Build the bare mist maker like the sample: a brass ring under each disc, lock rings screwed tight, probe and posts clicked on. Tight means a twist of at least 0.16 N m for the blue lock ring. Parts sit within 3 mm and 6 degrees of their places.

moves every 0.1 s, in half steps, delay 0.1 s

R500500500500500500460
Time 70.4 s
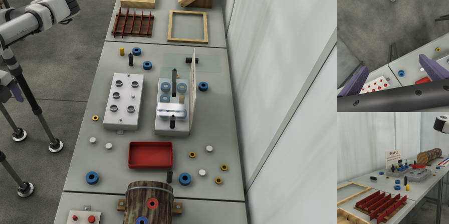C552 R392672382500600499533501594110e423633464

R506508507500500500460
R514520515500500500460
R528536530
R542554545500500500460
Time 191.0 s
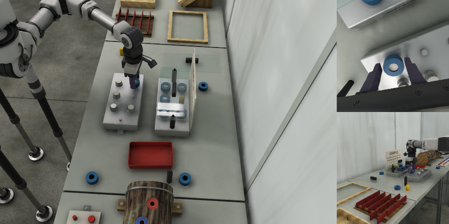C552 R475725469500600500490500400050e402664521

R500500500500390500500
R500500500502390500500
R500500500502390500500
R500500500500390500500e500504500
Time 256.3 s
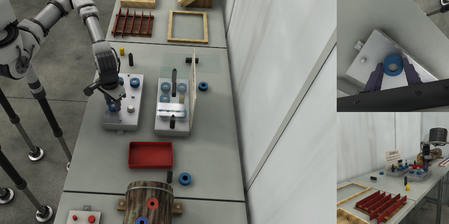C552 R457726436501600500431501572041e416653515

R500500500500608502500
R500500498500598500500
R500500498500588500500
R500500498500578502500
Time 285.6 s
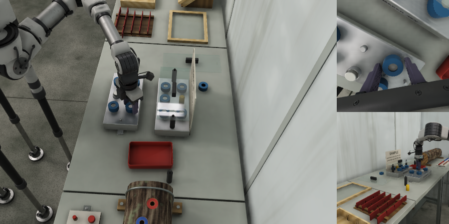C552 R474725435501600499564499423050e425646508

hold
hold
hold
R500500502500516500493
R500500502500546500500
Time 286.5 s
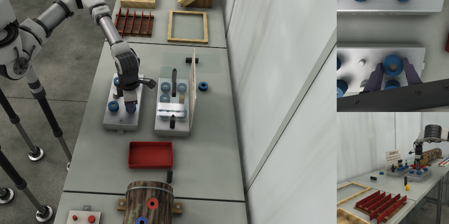C552 R474725435500600499509499400041e425648508

R500500500500610498500
R500500500500610500500
R500500500500610500500
R500500500500610500500
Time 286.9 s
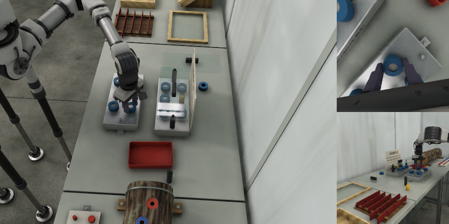C552 R474725435501600499433500425042e425651509

R500500500500610500500
R500500500500610500500e499516504
R500500500500610500500
R500500500500610500500
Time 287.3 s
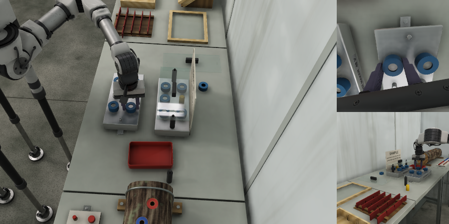C552 R474726435501600499400501498041e425653510

R500500500500610500500
R500500500500610500500
R500500500500610500500
R500500500500610500500
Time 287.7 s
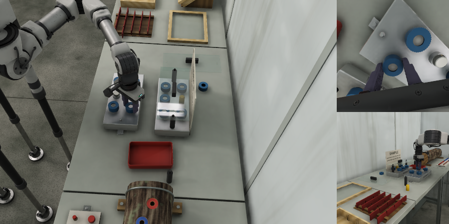C552 R474726435501600499430501572041e425655510

R498500500500604500500
R498500500500594500500
R498500500500584500500
R498500500500574500500
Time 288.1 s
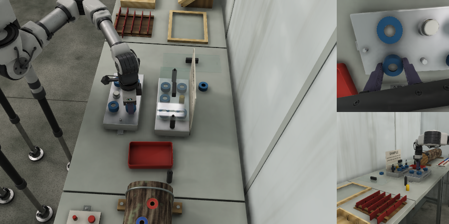C552 R474726435501600500497500600042e425656510

R500500500500564500500
R500500500500556500500
R500500500500540500500
R500500500500520500500
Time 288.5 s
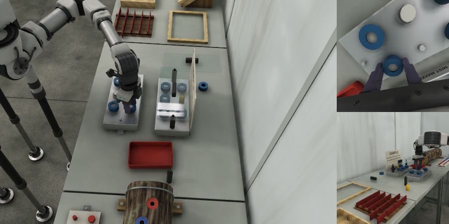C552 R474726435501600500539500592042e425657510

hold
hold
R500500500500502500510
R500500500500502500509
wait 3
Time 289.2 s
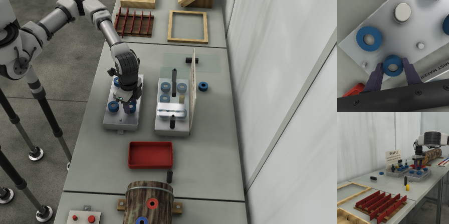C552 R474726435501600500543500590041e425657510

hold
hold
hold
R500486500
R500470500
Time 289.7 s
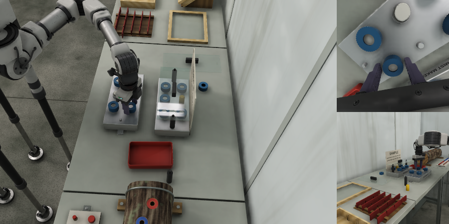C552 R474726435501600500544500590051e425657510

R500462500
R500466500
R500480500
R500494500
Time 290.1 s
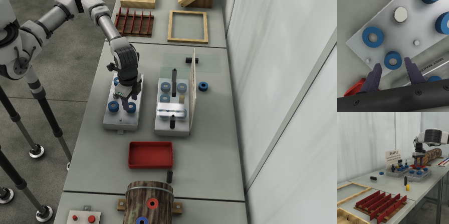C552 R474719435501600500544500590051e424653510

hold
hold
B500502500
B499506500
B498512500
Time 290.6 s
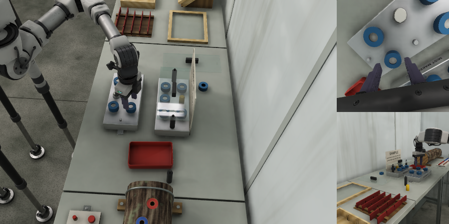C552 R474718435501600500544500590051e424653510

B498518500
B497525500
B496530499
B495534499
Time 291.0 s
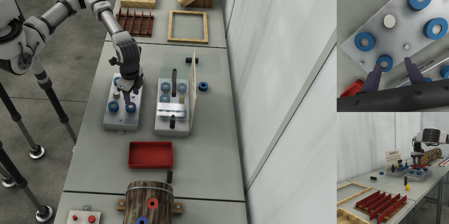C552 R475718442501600500544500590051e426653517

B495537500
B495539500
B495540500
B494541499
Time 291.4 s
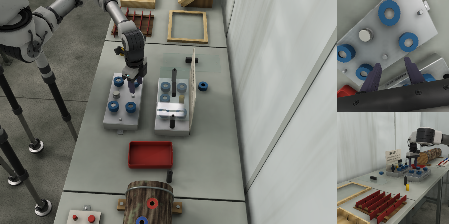C552 R479718458501600500544500590051e429653533

B494540499
B495539500
B495536500
B495532500
